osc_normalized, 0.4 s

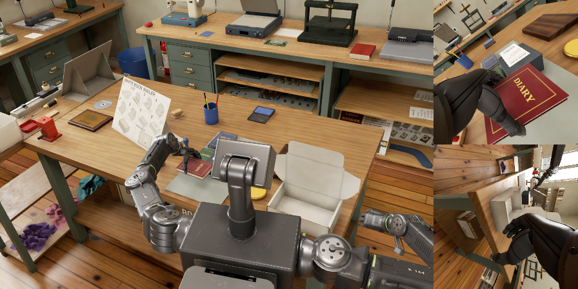R 438 -365 129, 62 -20 -76, 23 97 -6, 44, tips 12 11 105, 17 68 105, 3 67 106, -10 68 102, -23 70 92. L 663 373 106, -8 -19 -98, -96 27 3, 81, tips 13 15 100, 17 -94 101, 3 -94 103, -10 -94 100, -23 -94 81. Base. Camera -553 -164 1155, 77 26 -58, 27 -96 -7

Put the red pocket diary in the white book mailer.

[0.000, 0.000, 0.000, 0.000, 0.000, 0.000, -0.09, 0.000, 0.000, 0.000, 0.000, 0.000, 0.000, 0.000, 0.000, 0.000, 0.000, 0.000, 0.000, 0.000, 0.000, 0.000, -0.305, -0.460, 0.185, 0.000, 0.000, 0.000, -1.00, 0.000, 0.000, 0.000, 0.000, 0.000, 0.000, 0.000, 0.000, 0.000, 0.000, 0.000, 0.000, 0.000, 0.000, 0.000, 0.000, 0.000, 0.000]
